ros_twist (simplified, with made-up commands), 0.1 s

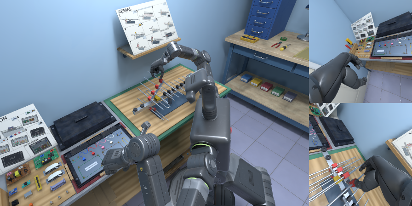R 404 -305 1097, 0 1 -100, 100 -9 0, 17, tips 15 24 124, 15 70 125, 6 43 74, -10 40 66, -21 39 60. L 361 361 1123, 10 0 -99, -99 -9 -10, 35, tips 15 -22 124, 23 -72 125, 6 -72 125, -10 -40 66, -21 -39 60. Base. Camera 94 641 1739, 26 -71 -66, -95 -29 -6

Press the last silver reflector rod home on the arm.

right_twist: {linear: {x: 0.010, y: -0.003, z: 0.002}, angular: {x: 0.00, y: 0.00, z: 0.00}}
right_gripper: {position: 0.019}
right_thumb: {thumb_x: 0.000, thumb_y: 0.000, thumb_z: 0.000}
right_index: {index_x: 0.000, index_y: 0.000, index_z: 0.000}
right_middle: {middle_x: 0.000, middle_y: 0.000, middle_z: 0.000}
right_ring: {ring_x: 0.000, ring_y: 0.000, ring_z: 0.000}
right_little: {little_x: 0.000, little_y: 0.000, little_z: 0.000}
left_twist: {linear: {x: 0.001, y: -0.003, z: 0.001}, angular: {x: 0.00, y: 0.00, z: 0.00}}
left_gripper: {position: 0.035}
left_thumb: {thumb_x: 0.000, thumb_y: 0.000, thumb_z: 0.000}
left_index: {index_x: 0.000, index_y: 0.000, index_z: 0.000}
left_middle: {middle_x: 0.000, middle_y: 0.000, middle_z: 0.000}
left_ring: {ring_x: 0.000, ring_y: 0.000, ring_z: 0.000}
left_little: {little_x: 0.000, little_y: 0.000, little_z: 0.000}
cmd_vel: {linear: {x: 0.000, y: 0.000}, angular: {z: 0.00}}
